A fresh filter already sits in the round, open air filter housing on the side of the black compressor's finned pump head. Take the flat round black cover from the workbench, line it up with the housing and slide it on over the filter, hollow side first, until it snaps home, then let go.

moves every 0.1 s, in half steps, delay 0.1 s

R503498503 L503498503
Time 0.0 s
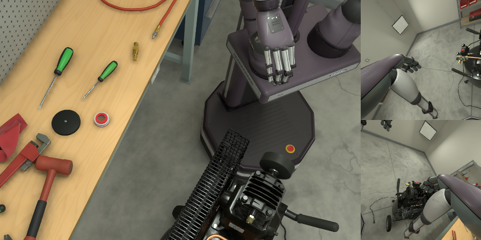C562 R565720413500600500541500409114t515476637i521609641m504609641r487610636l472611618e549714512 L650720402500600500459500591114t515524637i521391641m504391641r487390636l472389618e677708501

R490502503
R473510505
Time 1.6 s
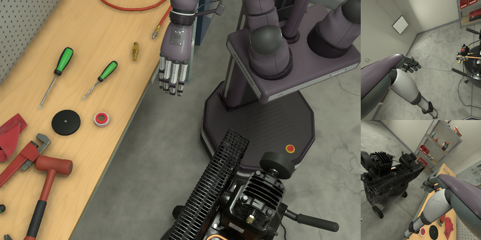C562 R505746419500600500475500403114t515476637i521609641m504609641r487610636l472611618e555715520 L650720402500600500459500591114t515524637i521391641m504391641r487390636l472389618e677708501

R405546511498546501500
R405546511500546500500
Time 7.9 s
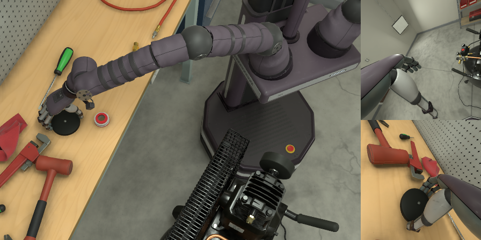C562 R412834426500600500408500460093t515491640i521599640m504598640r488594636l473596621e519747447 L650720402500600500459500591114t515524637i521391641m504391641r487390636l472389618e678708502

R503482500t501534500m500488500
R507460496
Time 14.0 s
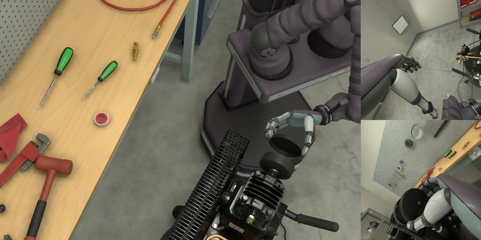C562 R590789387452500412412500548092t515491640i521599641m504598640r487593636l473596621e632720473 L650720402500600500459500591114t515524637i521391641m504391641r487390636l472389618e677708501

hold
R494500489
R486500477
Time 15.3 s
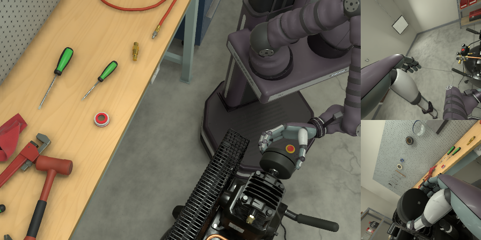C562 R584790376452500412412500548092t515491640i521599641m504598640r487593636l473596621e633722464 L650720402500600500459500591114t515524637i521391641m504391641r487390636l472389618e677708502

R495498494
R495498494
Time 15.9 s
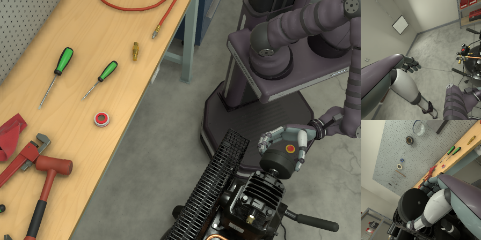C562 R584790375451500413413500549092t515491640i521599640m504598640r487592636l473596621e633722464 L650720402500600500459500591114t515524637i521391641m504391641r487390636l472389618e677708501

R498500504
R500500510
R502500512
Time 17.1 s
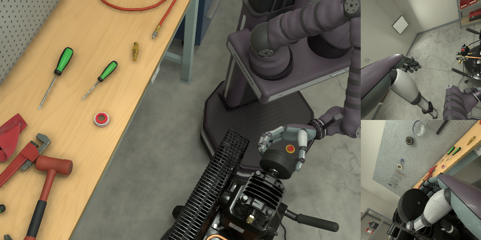C562 R584790375451500413413500549096t515488640i521599641m504599641r487593636l473596621e633722464 L650720402500600500459500591114t515524637i521391641m504391641r487390636l472389618e677708502

Rt500493500i500509500m500509500r500514500l500510500
R504500507t500491498i500506500m500507500r500513500l500511498
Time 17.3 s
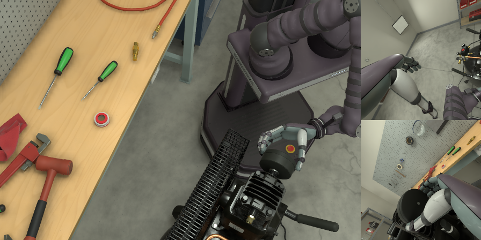C562 R584790376451500413413500549104t515485640i521604641m504603641r487598636l473603621e633722464 L650720402500600500459500591114t515524637i521391641m504391641r487390636l472389618e677708502

R506500511l500506498
R510498518t500497499
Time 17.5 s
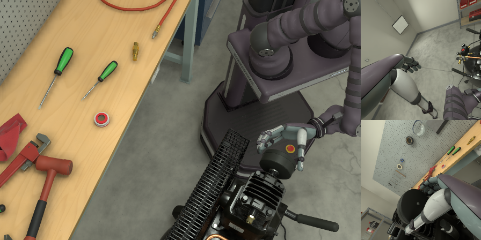C562 R585790376452500412412500548113t515479639i521607641m504607641r487607636l472607620e633722465 L650720402500600500459500591114t515524637i521391641m504391641r487390636l472389618e677708501

R517498533l500502499
R525498549
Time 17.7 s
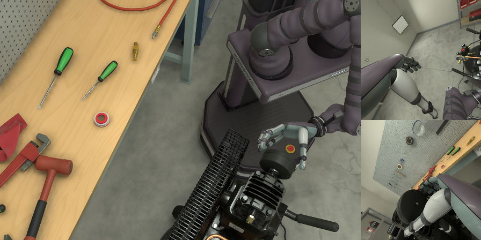C562 R586790378452500412412500548114t515478638i521607641m504607641r487607636l473605621e633721466 L650720402500600500459500591114t515524637i521391641m504391641r487390636l472389618e677708501

R537498573e502490550
R547498588e501488561
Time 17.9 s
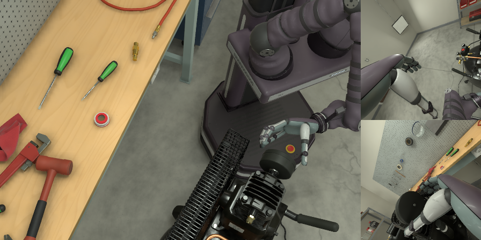C562 R589790383452500412412500548113t515478638i521607641m504607641r487607636l472608620e633720470 L650720402500600500459500591114t515524637i521391641m504391641r487390636l472389618e677708501

R548498590e501488561
R544498581
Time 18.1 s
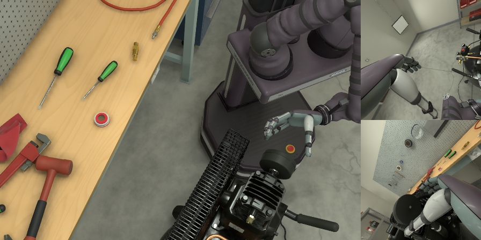C562 R593790391452500412412500548113t515478638i521607641m504607641r487607636l472608620e633719475 L650720402500600500459500591114t515524637i521391641m504391641r487390636l472389618e677708501

R531498560
R520500543
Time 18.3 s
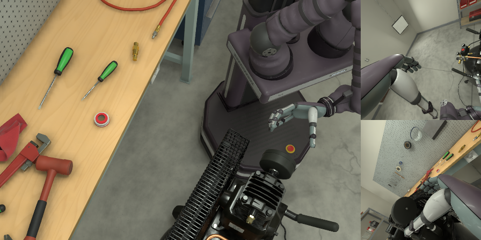C562 R597790397452500412412500548113t515478638i521607641m504607641r487607636l472608620e632719479 L650720402500600500459500591114t515524637i521391641m504391641r487390636l472389618e677708501

R511500522
hold
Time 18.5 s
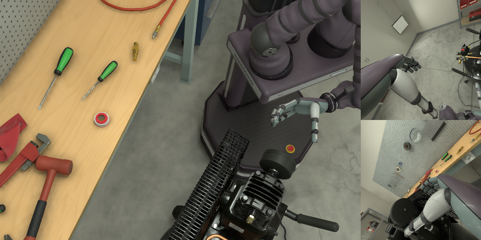C562 R598790400452500412412500548113t515478638i521607641m504607641r487607636l472608620e632718481 L650720402500600500459500591114t515524637i521391641m504391641r487390636l472389618e677708501

hold
hold
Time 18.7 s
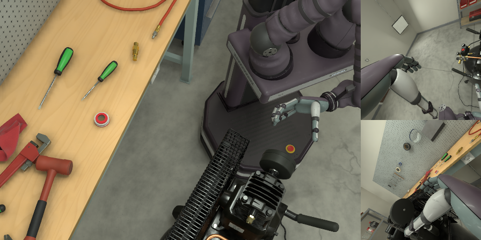C562 R598790400452500412412500548113t515478638i521607641m504607641r487607636l472608620e632718481 L650720402500600500459500591114t515524637i521391641m504391641r487390636l472389618e677708501

hold
hold
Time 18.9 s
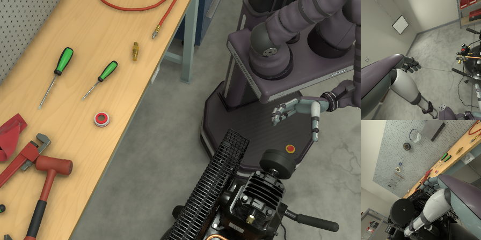C562 R598790400452500412412500548113t515478638i521607641m504607641r487607636l472608620e632718481 L650720402500600500459500591114t515524637i521391641m504391641r487390636l472389618e677708501

hold
hold
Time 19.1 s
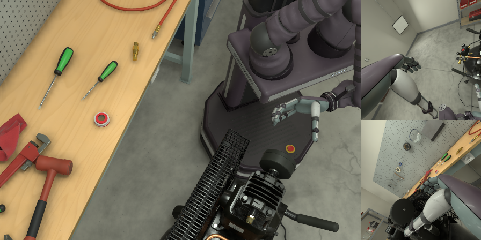C562 R598790400452500412412500548113t515478638i521607641m504607641r487607636l472608620e632718481 L650720402500600500459500591114t515524637i521391641m504391641r487390636l472389618e677708501

hold
hold
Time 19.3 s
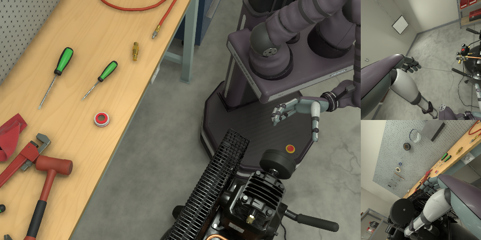C562 R598790400452500412412500548113t515478638i521607641m504607641r487607636l472608620e632718481 L650720402500600500459500591114t515524637i521391641m504391641r487390636l472389618e677708501

done
